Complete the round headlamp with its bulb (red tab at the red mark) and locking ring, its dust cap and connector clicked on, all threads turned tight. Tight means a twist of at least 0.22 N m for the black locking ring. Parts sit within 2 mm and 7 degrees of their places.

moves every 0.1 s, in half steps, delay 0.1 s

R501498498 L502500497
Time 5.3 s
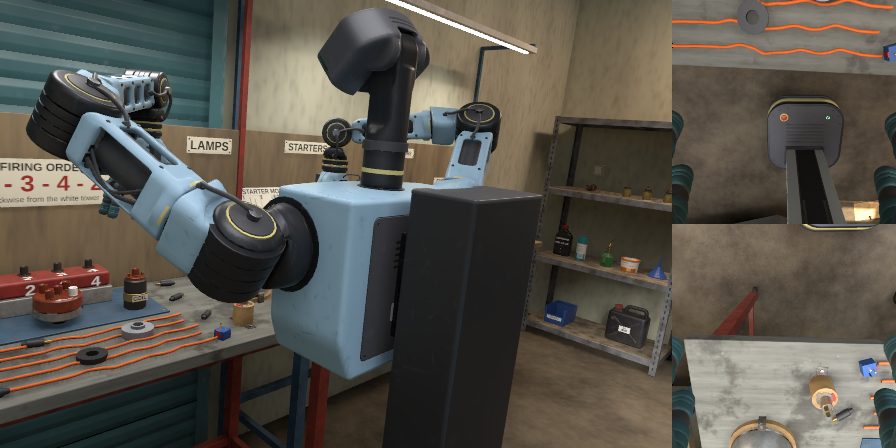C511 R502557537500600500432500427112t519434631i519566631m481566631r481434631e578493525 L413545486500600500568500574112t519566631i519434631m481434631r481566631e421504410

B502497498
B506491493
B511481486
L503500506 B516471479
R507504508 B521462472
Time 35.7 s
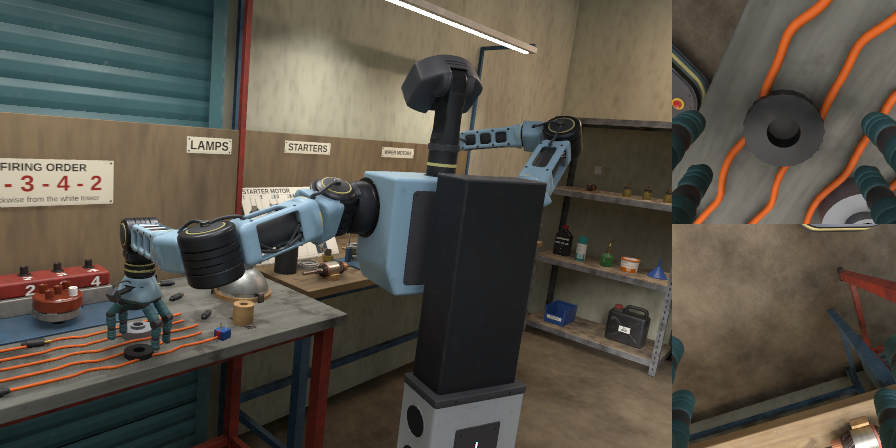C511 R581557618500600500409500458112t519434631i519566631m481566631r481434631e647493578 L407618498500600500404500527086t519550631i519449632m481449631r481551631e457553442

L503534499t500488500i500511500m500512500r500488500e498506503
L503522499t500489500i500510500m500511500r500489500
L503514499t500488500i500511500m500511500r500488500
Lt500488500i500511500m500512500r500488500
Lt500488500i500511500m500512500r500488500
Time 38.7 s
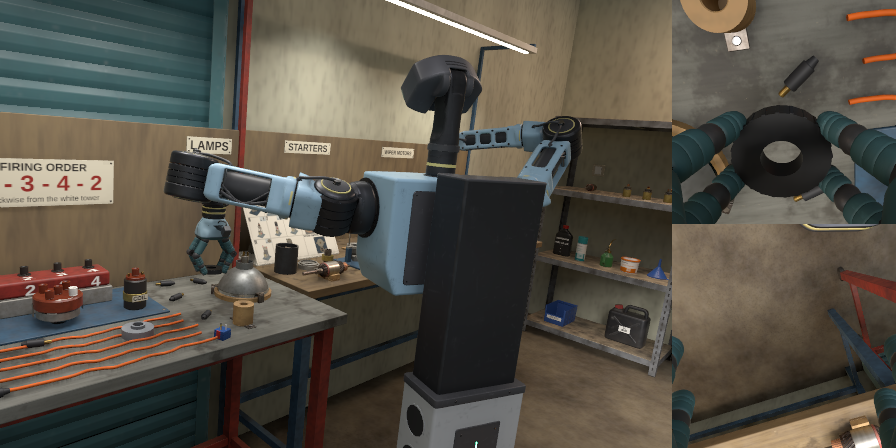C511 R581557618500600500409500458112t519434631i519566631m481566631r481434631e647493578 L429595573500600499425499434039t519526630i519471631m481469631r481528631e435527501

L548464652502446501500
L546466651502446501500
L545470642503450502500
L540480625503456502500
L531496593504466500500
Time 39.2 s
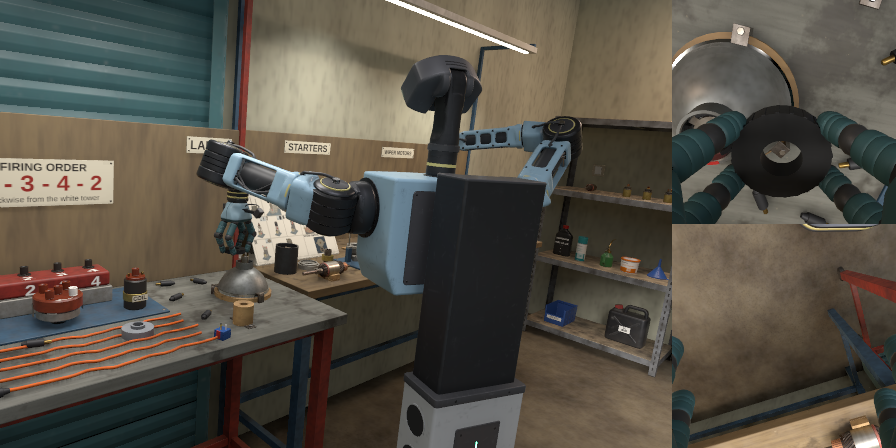C511 R582557618500600500409500458112t519434631i519566631m481566631r481434631e647493578 L437589600500600498450499413039t519526630i519471631m481469631r481528631e444525525

L520510559504476500500
L510514528
L501510510502492501500
L499504502
hold
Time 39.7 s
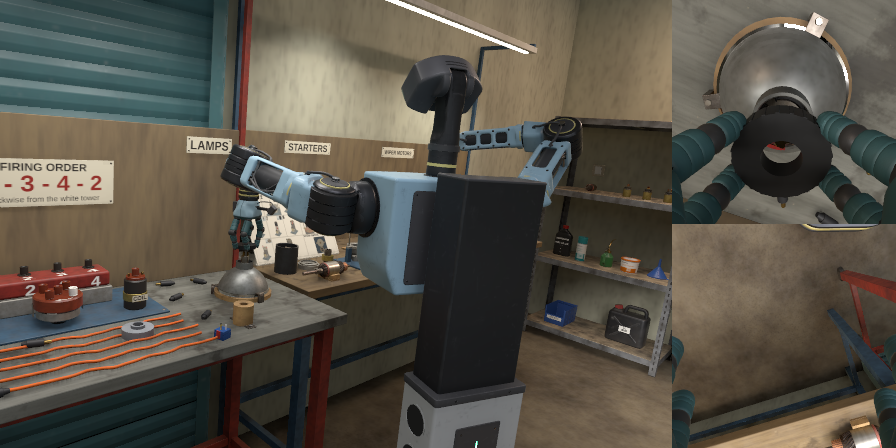C511 R582557618500600500409500458112t519434631i519566631m481566631r481434631e647493578 L441589613500600499466500406039t519526630i519471631m481469631r481528631e452527537

L501498498502500501500
hold
Lt499479493i501533487m501536485r501466485
hold
L500500496
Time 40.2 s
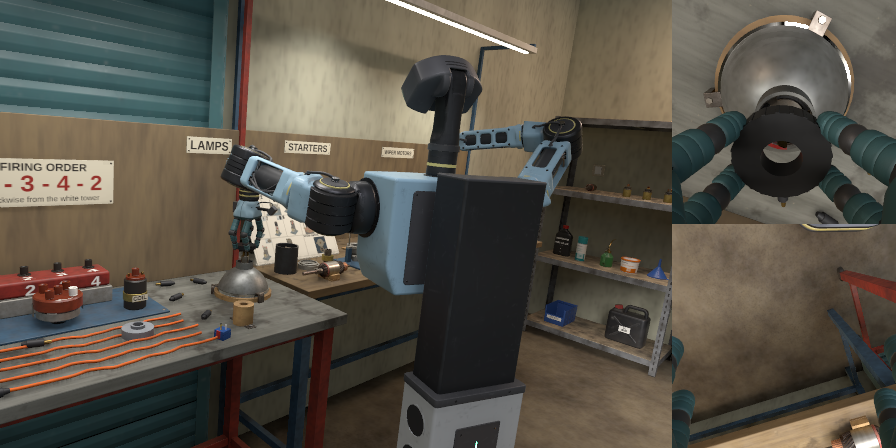C511 R582557618500600500409500458112t519434631i519566631m481566631r481434631e647493578 L441589613500600500466500406039t519526630i519471631m481469631r481528631e452527537

L500504496502500501500
L499508493
L499510493i501533487m501536485r501466486
L498512495502500501500i501533487m501536485r501466486
L500514496i501533487m501536485r501466486
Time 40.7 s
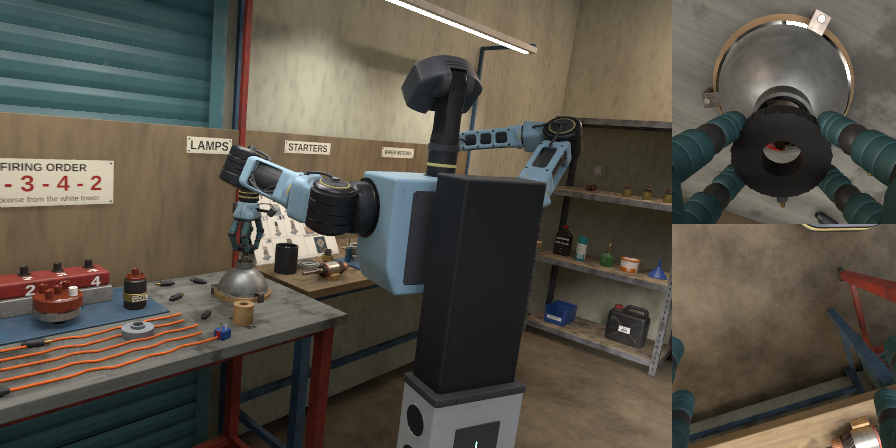C511 R582557618500600500409500458112t519434631i519566631m481566631r481434631e647493578 L441591612499600501466500406039t519526630i519471631m481469631r481528631e451527536

L502516497i501533487m501536485r501466486
L502516497i501533487m501536485r501466486
L499514497i501533487m501536484r501466485e505502507
L499514497i501533487m501536484r501466485
L501514498i501533487m501536484r501466485
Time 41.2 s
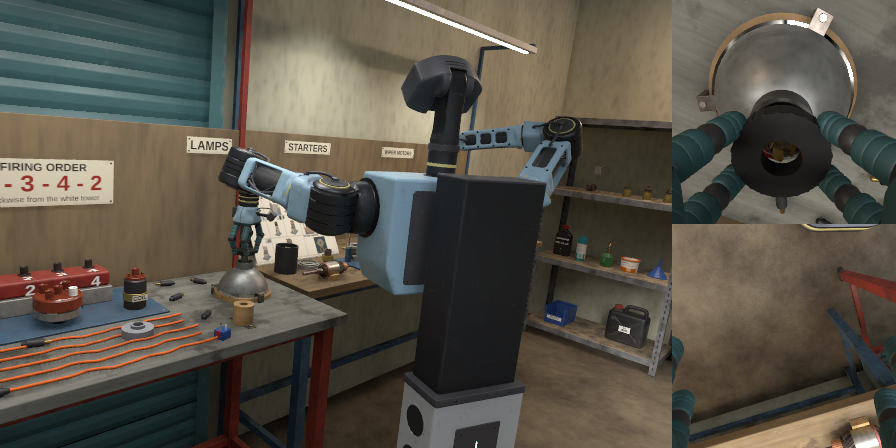C511 R582557618500600500409500458112t519434631i519566631m481566631r481434631e647493578 L441594612499600501466501406039t519526630i519471631m481469631r481528631e451528536

L501514498i502533487m501536485r501466486
L501514498i502533487m502536485r502466485
L501514498i502533487m502536485r502466485
L502514497i502533487m502536485r502466485
L502514497i502533487m502536485r502466485
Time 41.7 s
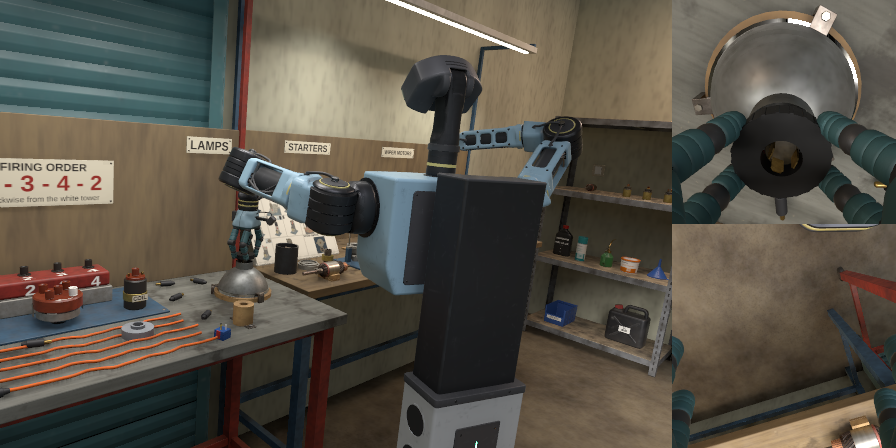C511 R582557618500600500409500458112t519434631i519566631m481566631r481434631e647493578 L441597612499600501466501406039t519526630i519471631m481469631r481528631e451529536

L502514497i502533487m502536485r502466485
L501514498i502533487m502536485r502466485
L501514498i502533487m502536485r502466485
L501510498i502533487m502536485r502466485
Li502533487m502536485r502466485
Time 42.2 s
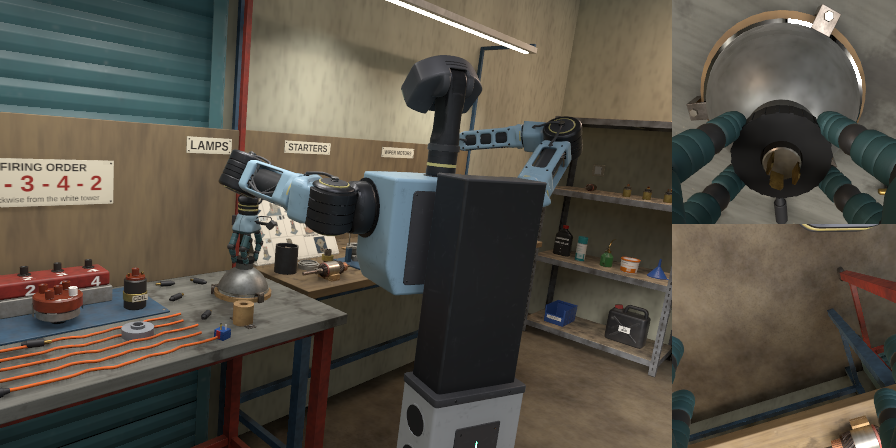C511 R582557618500600500409500458112t519434631i519566631m481566631r481434631e647493578 L441600612499600501466501406039t519526630i519471631m481469631r481528631e451530537

Li502533487m502536485r502466485
Li502533487m502536485r502466485
Li502533487m502536485r502466485
Li502533487m502536485r502466485
L499500497500504500500i502533487m502536485r502466485
L499500497500520500500i502533487m502536485r502466486
L499500497500542500500i502533487m502536485r502466486
L499500497500578500500i502533487m502536485r502466486
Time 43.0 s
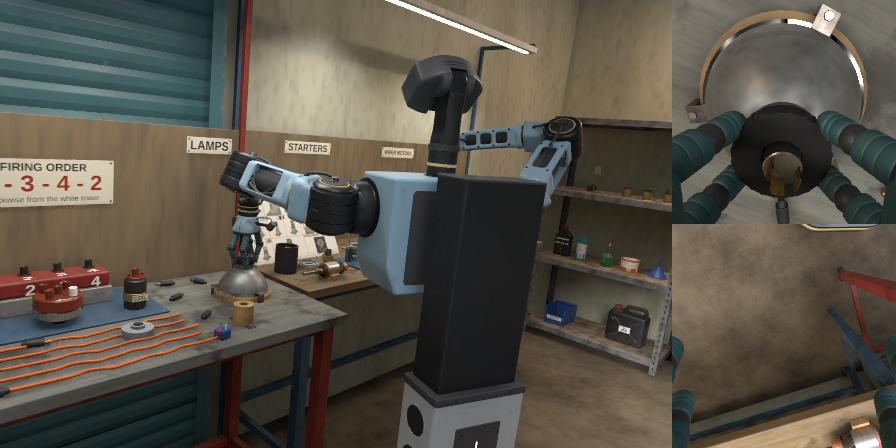C511 R582557618500600500409500458112t519434631i519566631m481566631r481434631e647493578 L441601612499600501463501407039t519526630i519471631m481469631r481528631e451531537

L499500497500612500500i502533487m502536485r502466485
L499500497500634500500i502533487m502536485r502466485
L499500497500644500500i502533487m502536485r502466486
L499500497500648500500i502533487m502536485r502466486
L501500498500650500500i502533487m502536485r502466486
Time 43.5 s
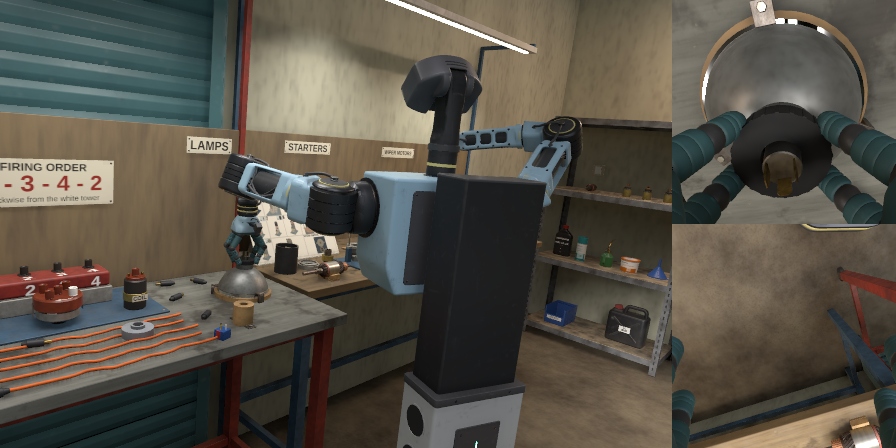C511 R582557618500600500409500458112t519434631i519566631m481566631r481434631e647493578 L441601612500600501411501453039t519526630i519471631m481469631r481528631e451532536

L501500498500650500500i502533487m502536485r502466485
L501500498500650500500i502533487m502536485r502466486
L501502498500650500500i502533487m502536485r502466486
L501500498500650500500i502533487m502536485r502466486
L504500497500650500500i502533487m502536485r502466485
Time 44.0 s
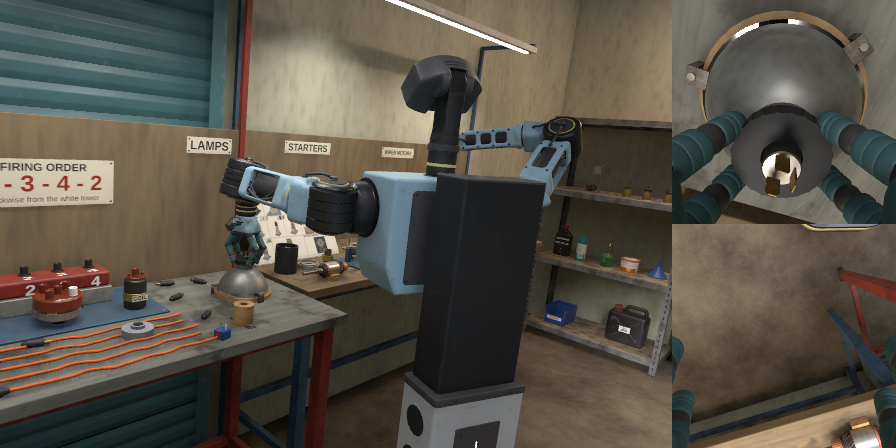C511 R582557618500600500409500458112t519434631i519566631m481566631r481434631e647493578 L441601613501600500414501551039t519526630i519471631m481470631r481528631e451534537

L504500497500650500500i502533487m502536485r502466485
L504500497500650500500t498479494i503533487m502536485r502466485
L504500497500650500500i503533487m502536485r502466485
L505500496500650500500i503533487m503536485r503466485e507502508
L503500495500650500500t499479493i503533487m503536485r503466485
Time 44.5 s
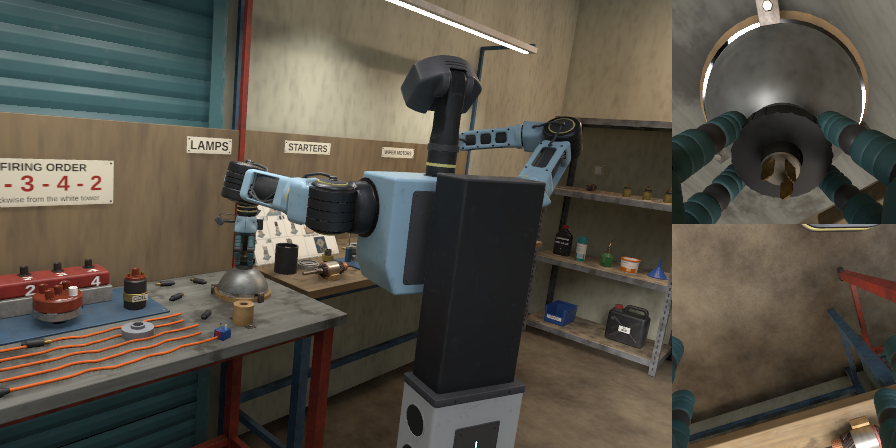C511 R582557618500600500409500458112t519434631i519566631m481566631r481434631e647493578 L441601613501600499509501600039t519526631i519471631m481470631r481528631e452536538

L503500495500650500500i503533487m503536484r503466485
L503500495500650500500i503532487m503536484r503466485
L503500495500650500500i503532487m503536485r503466485
L503500495498650499500i503532487m503536485r503466485
L503500495498650499500i503532487m503536485r503466485
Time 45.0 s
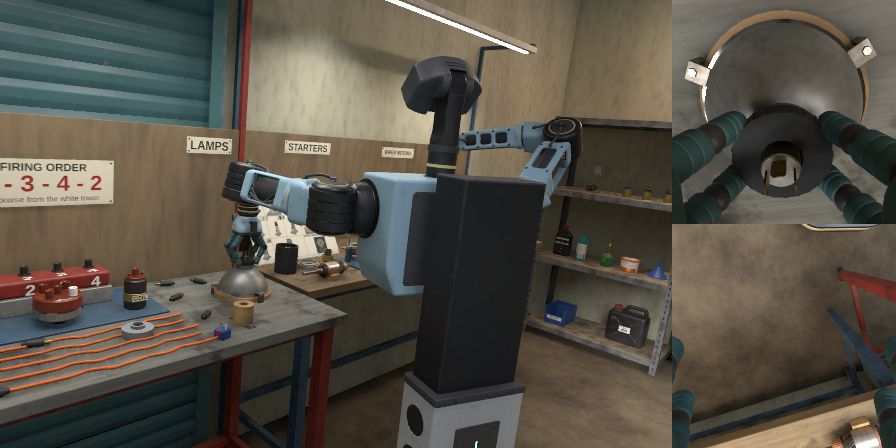C511 R582557618500600500409500458112t519434631i519566631m481566631r481434631e647494578 L441601613500600499585501553039t519526631i519471631m481470631r481528631e452536538

L501500494500650500500i503532487m503536485r503466485
L501500494500650500500i503532487m503536485r503466485
L501500494500650500500i503532487m503536485r503466485
L501500494500650500500i503532487m503536485r503466485
L499500493500646500500i503532487m503536485r503466485e498498499
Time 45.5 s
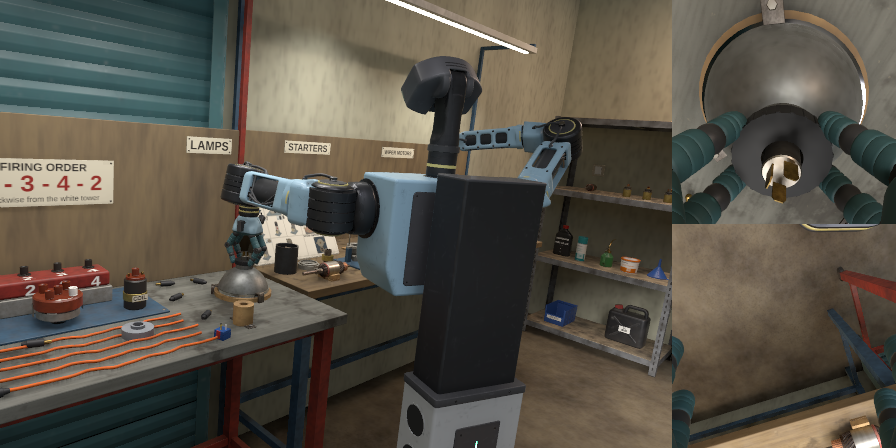C511 R582557618500600500409500458112t519434631i519566631m481566631r481434631e647494578 L441601613499600499589501454039t519526630i519471631m481470631r481528631e451537537

L499500493500628500500i503532487m503536485r503466485
L498500495500602500500i503532487m503536485r503466485
L500500496500566500500i503532487m503536485r503466485
L500500496i503532487m503536485r503466485
Li503532487m503536485r503466485
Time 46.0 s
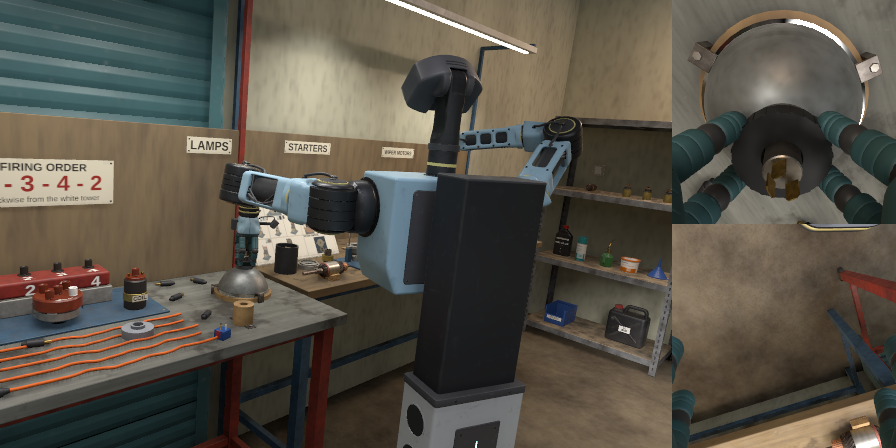C511 R582557618500600500409500458112t519434631i519566631m481566631r481434631e647493578 L441601613499600500525501403039t519526630i519471631m481470631r481528631e450536536

Li503532487m503536485r503466485
Li503532487m503536485r503466485
Li503532487m503536485r503466485
Lt499484496i502525492m502528491r502473491
L500500496500494500500t500495499i501509498m501510498r501491498
L500500496500482500500t500501500i500499500m500499500r500501500
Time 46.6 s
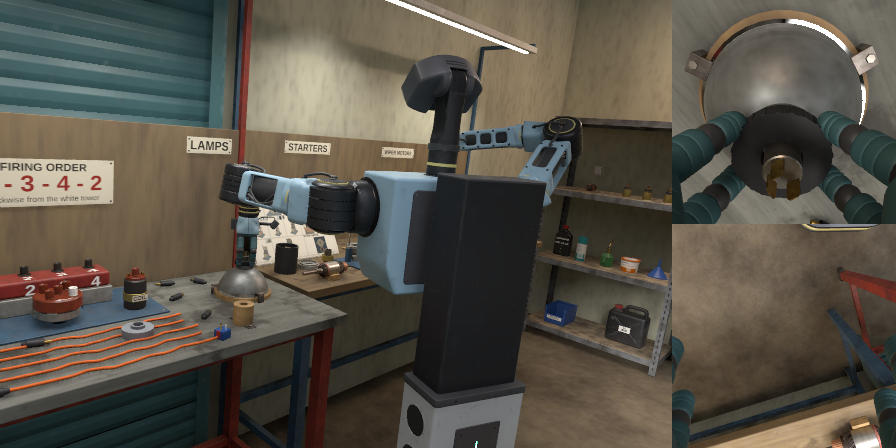C511 R582557618500600500409500458112t519434631i519566631m481566631r481434631e647493578 L441601612499600500522501403040t519526631i519470631m481469631r481528631e450536536

L499500497500454500500t500503500i500497500m500497500r500503500
L499500497500422500500t500505500i500496500m500496500r500505500
L499500497500398500500t499511500i500492500m500492500r500510500
L501500498500388500500t499511500i500491500r500508500
L501498498500384500500t499507500i500495500m500497500r500505500
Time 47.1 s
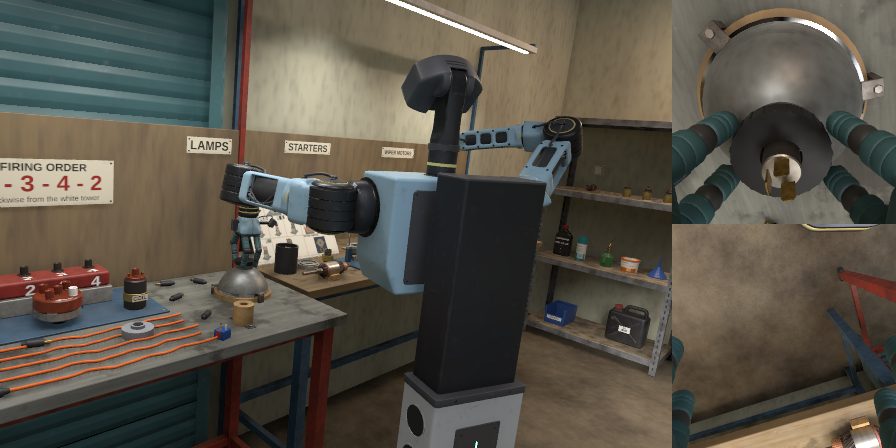C511 R582557618500600500409500458112t519434631i519566631m481566631r481434631e647493578 L441601612499600499566500425057t519536631i519463631m481462631r481537631e451537537

L501498498500382500500t500502500i500499500
L501498498499382502500
L501498498501388503500m500501500
L501498498502418501500
L501498498502452501500
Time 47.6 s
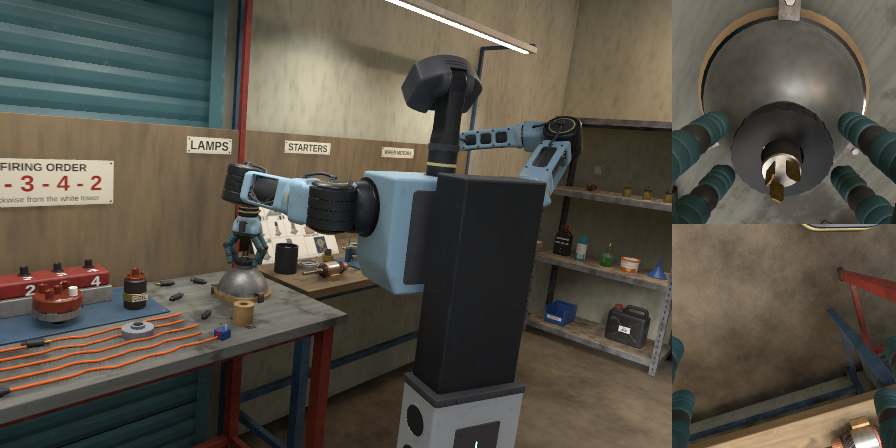C511 R582557618500600500409500458112t519434631i519566631m481566631r481434631e647493578 L441601613499600498599501486061t519538631i519461631m481461631r481538631e451537538

hold
hold
hold
hold
L501500498500502500500t500494500i500506500m500506500r500494500
L502500497500504500500t500488500i500512500m500512500r500488500
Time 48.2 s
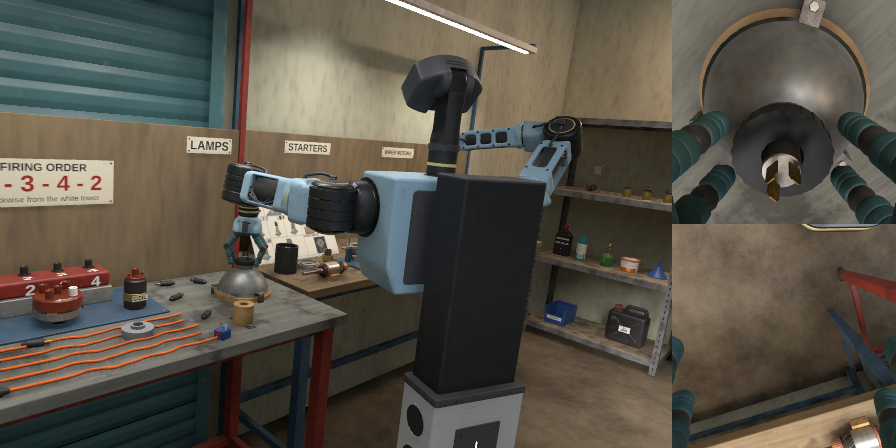C511 R582557618500600500409500458112t519434631i519566631m481566631r481434631e647493578 L441601613499600499600501500061t519538631i519461631m481461631r481538631e451537537

L502500497500506500500t500488500i500512500m500512500r500488500
L500498496500516500500t500488500i500512500m500512500r500488500
L502498497500552500500t500497500i500507499m500506499r500495499
L502498497500592500500t500489497i500521495m500520495r500481495
L500500496500616500500t500480493i500534487m500533488r500469488
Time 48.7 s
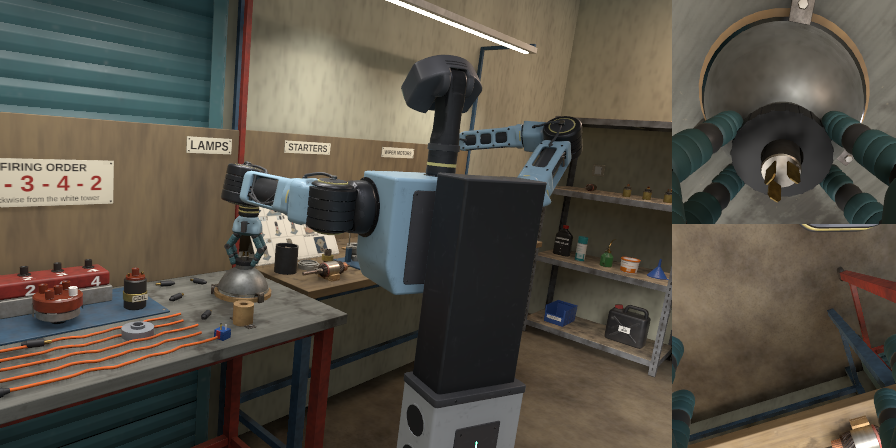C511 R582557618500600500409500458112t519434631i519566631m481566631r481434631e647493578 L441601613499600499597501477043t519529631i519469632m481469631r481529631e451537537

L500500496500618500500t500478492i500536485m500536486r500466486
L502498497500602500500m500535486
Re497500501 L502498497500584500500e503496504
L502498497500566500500
L502498497500552500500
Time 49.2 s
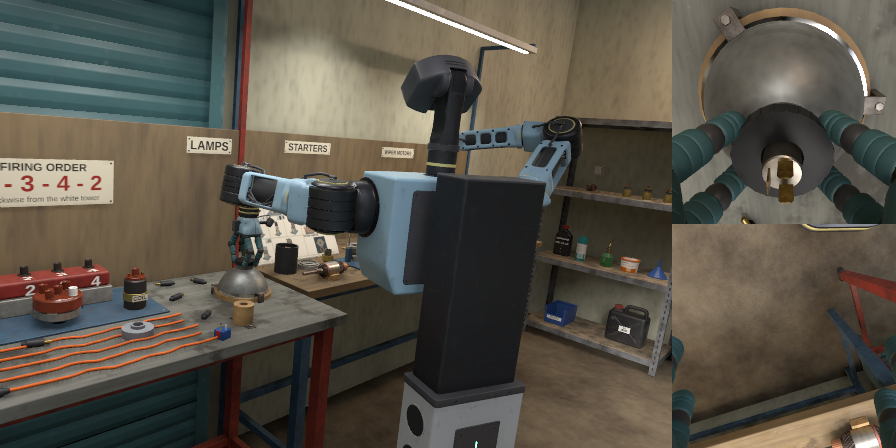C511 R581557618500600500409500458112t519434631i519566631m481566631r481434631e647493578 L441602612498600500561501421040t520527630i519470631m481471631r481528631e450536537

L502498497500542500500
L502498497500536500500
L502498497500530500500
L502498497498526499500
hold
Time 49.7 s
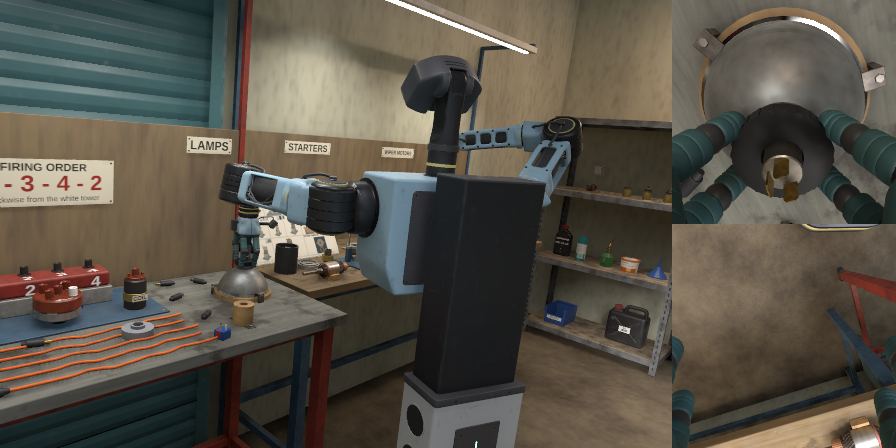C511 R582557618500600500409500458112t519434631i519566631m481566631r481434631e647493578 L441602612498600500542501409040t520527630i519470631m481471631r481528631e450536536

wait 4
L502496497t499490497i500519495m500518495r500483495
Lt499500500i500499500m500499500r500501500
L502494497t500502500i500498500m500498500r500502500
L502490497t500504500i500496500m500496500r500504500
L502478497t500511500i500491500m500490500r500510500
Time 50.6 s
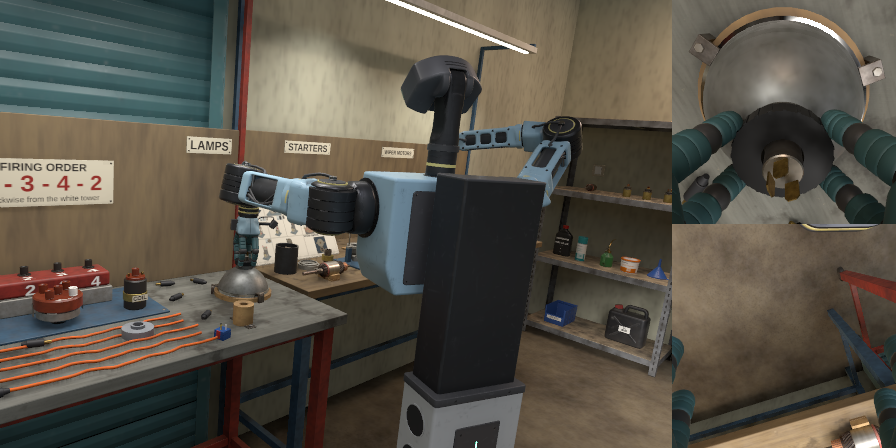C511 R582557618500600500409500458112t519434631i519566631m481566631r481434631e647493578 L441601612498600500537500407045t520529630i519468631m481468631r481530631e450536537

L501460494t499525500i500477499m500477499r500525499
L494434483500492500500t499533501i500468500m500466499r500532500
L485418464500482500500t499527501r500528500
L466438429501466498500m500483499
L449474394501454498500t499505499
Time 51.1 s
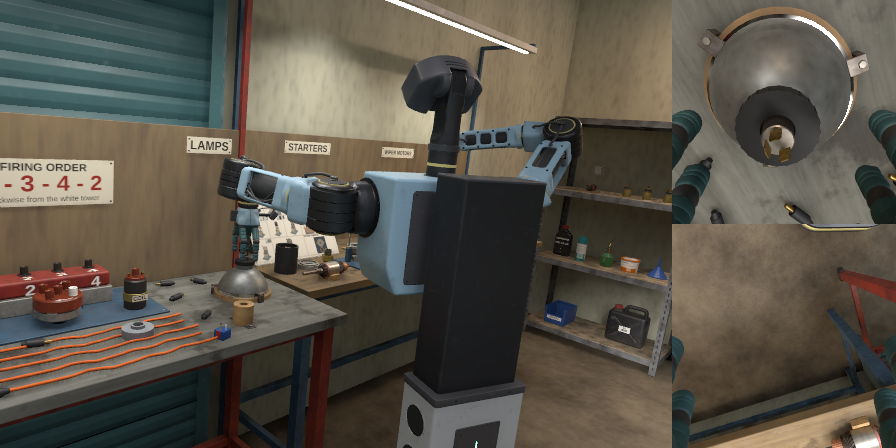C511 R582557618500600500409500458112t519434631i519566631m481566631r481434631e647493578 L440593611498600500540500408105t520561632i519440632m481440631r481558632e449533534

L437506369500446500500
L432522359500444500500m500500501
L431528357498442499500
L432532355499440497500
L432534355499440497500
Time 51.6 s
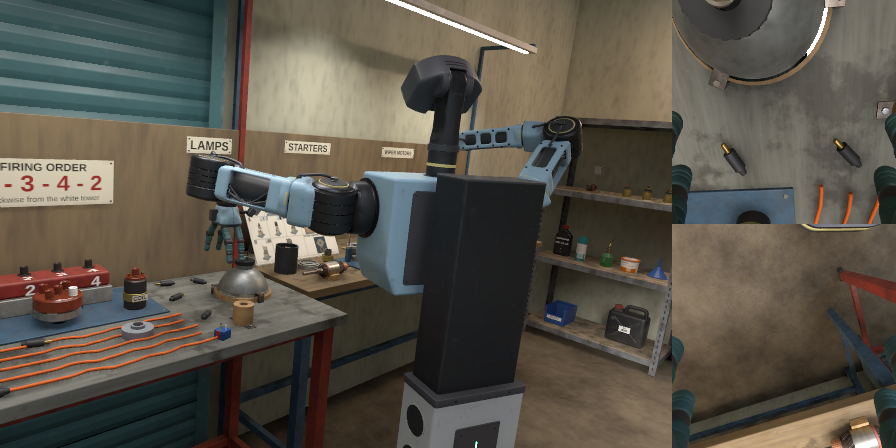C511 R581557617500600500409500458112t519434631i519566631m481566631r481434631e647493578 L429592588498600500568501427112t519566631i519434631m481433631r481566631e437532511

L430534354498440499500
L432532355498442499500
L432530355498442499500
L434530356498442499500
L433530357498442499500
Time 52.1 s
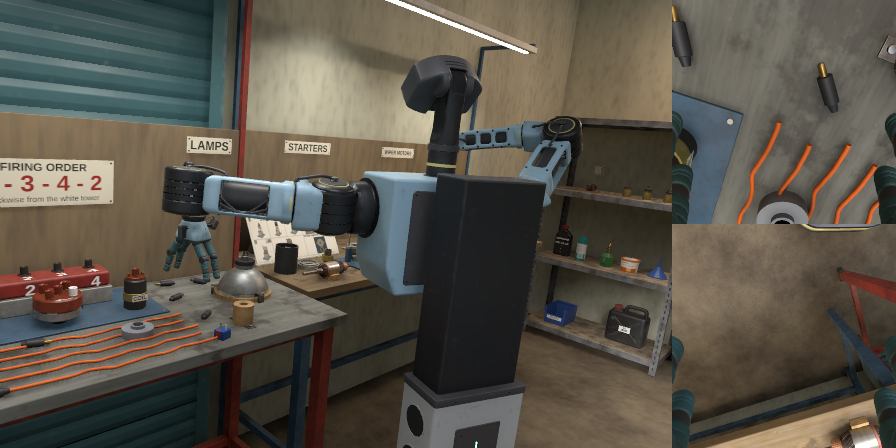C511 R581557618500600500409500458112t519434631i519566631m481566631r481434631e647493578 L414598560500600500592501460112t519566631i519434631m481433631r481566631e434536486

L433530357500442500500
L433532360500442500500
L443542377500446500500
L454554397499452502500
L469554432499462502500
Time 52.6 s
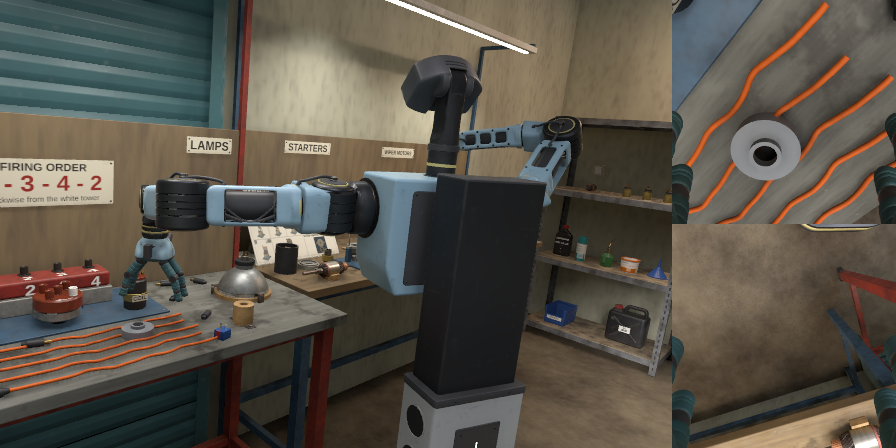C511 R581557617500600500409500458112t519434631i519566631m481566631r481434631e647493578 L400606530501600501600499502112t519566631i519434631m481433631r481566631e439539464

L483546461499474502500
L494530483
hold
L503504499500498500500
L503500499
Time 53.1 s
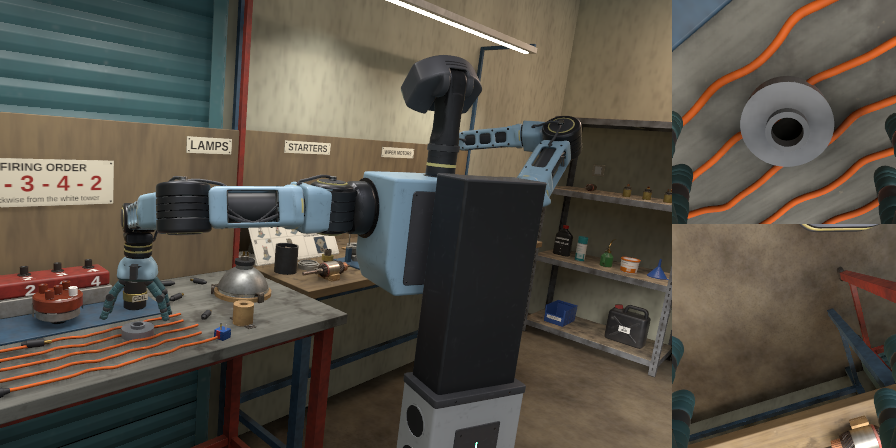C511 R581557618500600500409500458112t519434631i519566631m481566631r481434631e647493578 L396614524500600500599500517112t519566631i519434631m481433631r481566631e440540463

hold
hold
L503510499t500494500i500506500m500506500r500494500
L504522500t500487500i500512500m500512500r500488500
L504534500i500512500r500488500
L504542500t500488500i500511500m500510500r500489500
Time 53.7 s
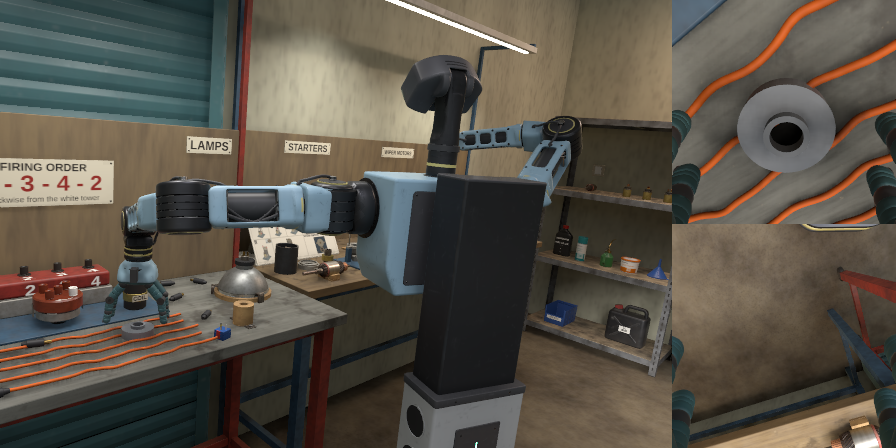C511 R581557618500600500409500458112t519434631i519566631m481566631r481434631e647493578 L397617524500600500599500517096t519555631i519443631m481443632r481557631e439540464

L503540499t500488500i500511500m500510500r500489500
L502534501t500488500i500511500m500510500r500489500
L503524499t500488500i500511500m500510500r500489500
L501514498t500488500i500511500m500510500r500489500
Lt500488500i500511500m500510500r500489500
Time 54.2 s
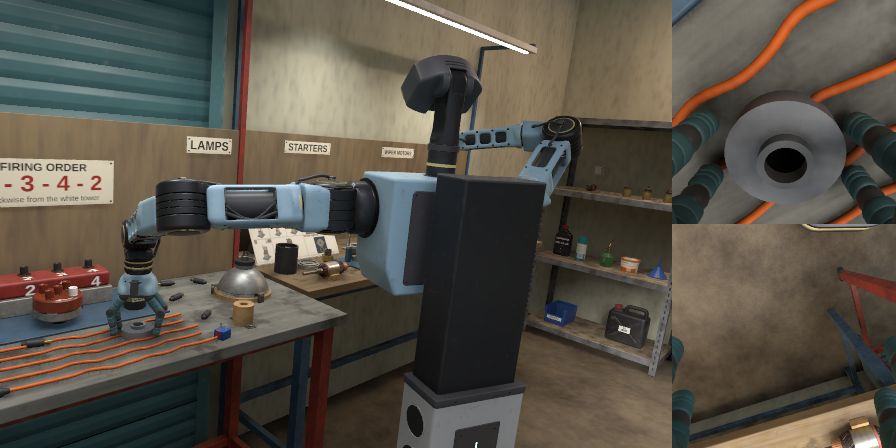C511 R581557618500600500409500458112t519434631i519566631m481566631r481434631e647493578 L397623524500600500599500517068t519540631i519456631m481455632r481544631e439540466

Lt500490500i500511500m500510500r500489500
Lt500500499i500507500m500511500r500489500
Lt500490498i500515498m500514498r500487498
Lt500479494i500531492m500531493r500471492
Lt500470490i500543484m500543485r500458484
L503496499t500471491m500542486
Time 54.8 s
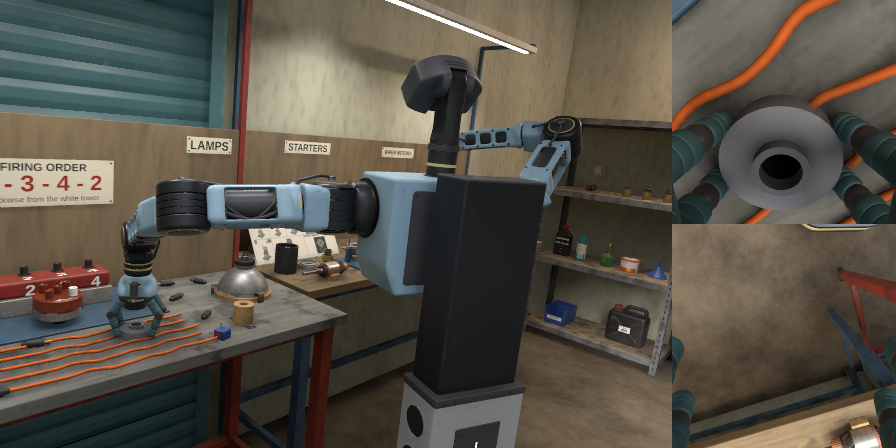C511 R581557618500600500409500458112t519434631i519566631m481566631r481434631e647493578 L396624524500600500599500517054t519533631i519463631m481461632r481535632e438540466

L503480499500496500500
L506460506500488500500t499473492
L517428528500470500500
L531406556500450500500
L547406592500434500500
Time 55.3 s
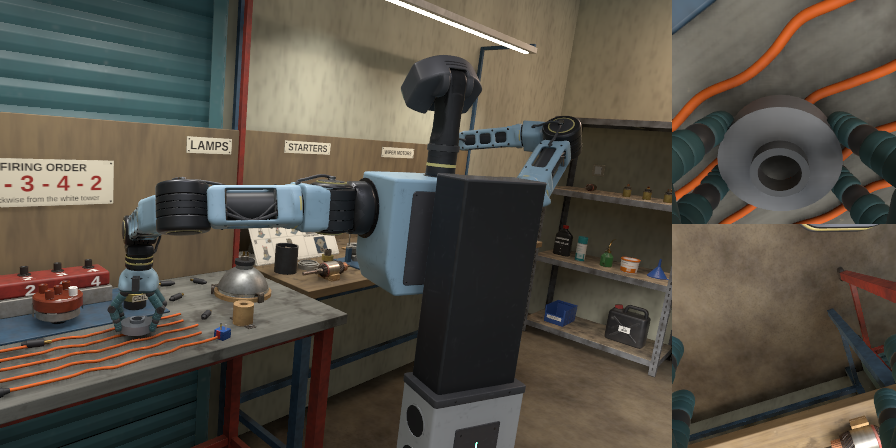C511 R581557617500600500409500458112t519434631i519566631m481566631r481434631e647493578 L397619525500600500597500523052t519531630i519464631m481462632r481534631e439540465

L561420621500426500500
L571436640500422500500
L575444649500420500500
L576448652500418500500
Re500500500 L579448651500418500500e486482625
